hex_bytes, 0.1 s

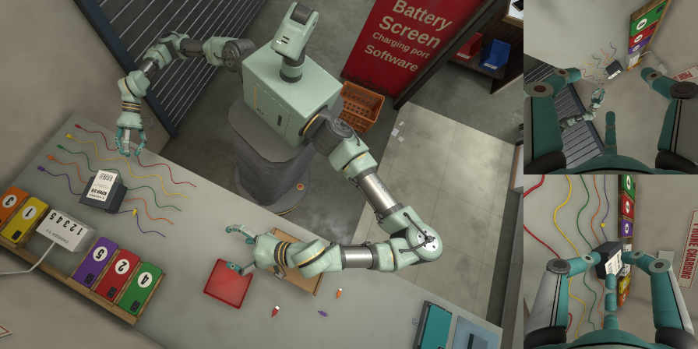R -478 852 369, -13 47 -87, -68 -68 -27, 36, tips 0 -26 147, 23 13 147, -22 13 147. L -49 735 25, -78 61 14, -28 -14 -95, 96, tips 0 56 147, 48 -28 146, -48 -28 147. Base. Camera 1857, 3 95 32, 100 -3 0

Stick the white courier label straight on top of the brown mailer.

74D88181E78B8498E5BF6800800800800800800800800800800800800800800800544800800800800800800800800800800800800
